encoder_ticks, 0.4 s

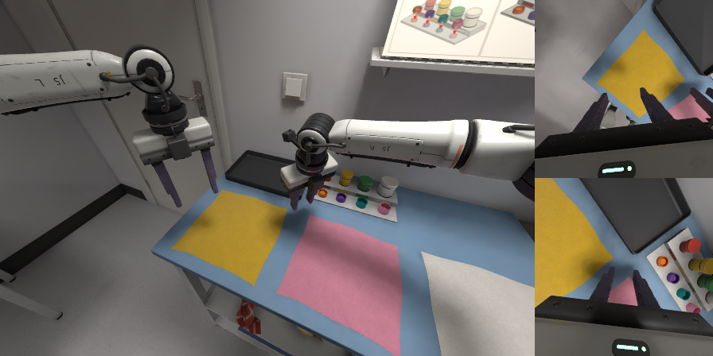R joints 98 13 -104 80 -93 74 37, 557 -36 59, 23 0 -97, 50 -86 12, 42. L joints 115 48 -105 102 -71 89 -90, 451 222 162, -1 -4 -100, 61 -79 3, 75. Torso joints 300. Base. Head 8 40. Camera 154 12 479, 76 11 -64, 14 -99 0
3166,2201,860,2961,995,2888,2465,42,3356,2591,850,3210,1238,3056,1019,75,300,0,0,2048,2138,2502

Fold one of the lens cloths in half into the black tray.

3176,2174,866,2976,1053,2902,2326,42,3341,2592,803,3169,1229,3006,1115,64,299,0,0,2048,2138,2502
